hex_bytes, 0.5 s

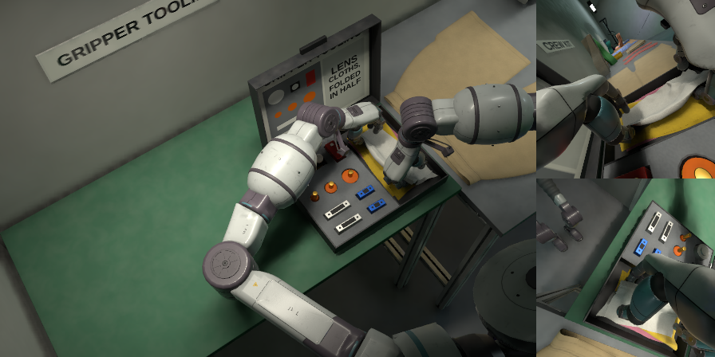R 338 1430 819, 45 84 29, -72 54 -43, 33, tips 21 31 153, 30 85 154, 6 84 154. L 225 1435 952, 21 97 14, -79 25 -56, 32, tips 22 -31 154, 30 -85 155, 6 -84 154. Base. Camera 1490, -4 87 49, 100 4 0

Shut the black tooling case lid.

7FE878759800800800BA780180D8027FF7EB8018008008007FD86A789800800800BB2800800800800800800800800800800800800
